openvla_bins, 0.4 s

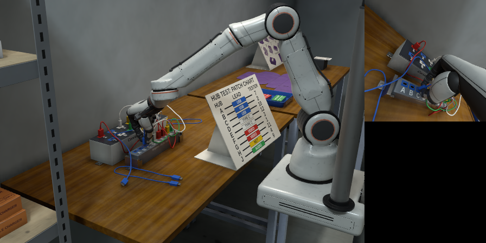R -145 64 1516, 7 81 58, -70 -38 61, 0, tips 16 51 176, 23 76 178, 9 64 89, -15 60 80, -31 60 72. Base. Camera 1560, 1 -93 -36

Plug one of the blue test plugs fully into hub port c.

129 130 128 128 128 128 0 129 136 124 130 120 124 128 128 128 128 129 128 128 128 128 128 128 128
